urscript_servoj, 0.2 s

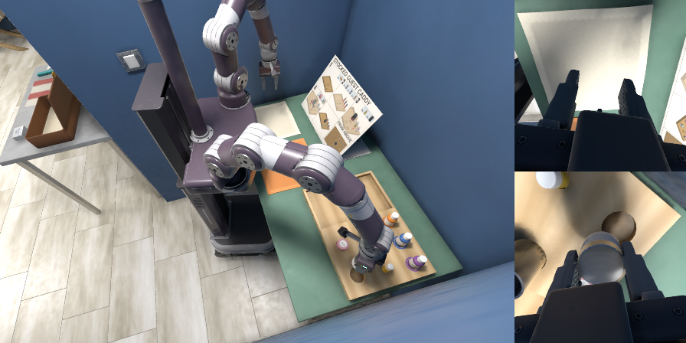R joints 31 46 26 71 1 32 -1, 484 -439 97, 9 -4 -100, -51 -86 -1, 49. L joints 52 -4 44 120 -1 20 39, 212 381 181, 0 1 -100, 100 0 0, 48. Torso joints 764. Base. Camera 194 -629 973, -5 54 -84, 100 -1 -7
servoj([0.5393, 0.8083, 0.4454, 1.2329, 0.0238, 0.5555, -0.0215]) # right
rq_move(122) # right
servoj([0.9029, -0.0727, 0.7636, 2.0930, -0.0102, 0.3542, 0.6806]) # left
rq_move(124) # left
set_torso([0.764])
set_base([0.000, 0.000, 0.0000])

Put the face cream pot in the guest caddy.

servoj([0.5798, 0.8969, 0.4137, 1.1463, 0.0109, 0.5758, -0.0168]) # right
rq_move(138) # right
servoj([0.9043, -0.0727, 0.7640, 2.0931, -0.0123, 0.3534, 0.6812]) # left
set_base([0.000, 0.000, 0.0001])
